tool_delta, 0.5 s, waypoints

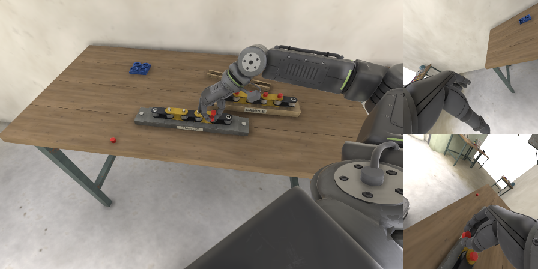R 29 427 410, 0 100 0, -100 0 -5, 10, tips 12 25 104, 20 47 105, 5 49 105, -8 35 51, -18 34 46. L -566 220 62, 0 100 0, 54 0 -84, 81, tips 13 10 103, 18 -89 104, 3 -90 105, -11 -90 102, -24 -88 86. Base. Head -33 51. Camera 522, 0 78 62, 100 0 0

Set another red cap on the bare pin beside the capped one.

R443538511500500500490t501507498i499497499m500497498r500500498l501500499 L500500500 B500500500
